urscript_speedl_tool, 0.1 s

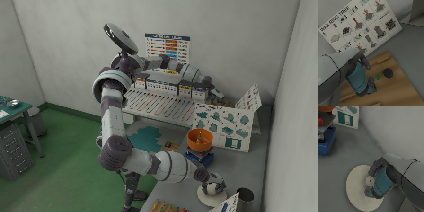R 269 1089 875, 0 100 0, 97 0 24, 52, tips 21 22 153, 34 94 154, 9 94 154. L 508 1075 1810, 0 100 0, -93 0 36, 15, tips 24 -33 133, 26 -83 135, 9 -54 93. Base. Camera 1127, -2 51 86, 100 3 0

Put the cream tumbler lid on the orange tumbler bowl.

speedl(in_tool([-0.004, 0.001, 0.017, 0.00, 0.00, 0.00]), a=5) # right
rq_move(144) # right
set_thumb([0.000, 0.000, 0.000]) # right
set_index([0.000, 0.000, 0.000]) # right
set_middle([0.000, 0.000, 0.000]) # right
speedl(in_tool([0.000, 0.000, 0.000, 0.00, 0.00, 0.00]), a=5) # left
rq_move(222) # left
set_thumb([0.000, 0.000, 0.000]) # left
set_index([0.000, 0.000, 0.000]) # left
set_middle([0.000, 0.000, 0.000]) # left
set_base([0.000, 0.000, 0.00])
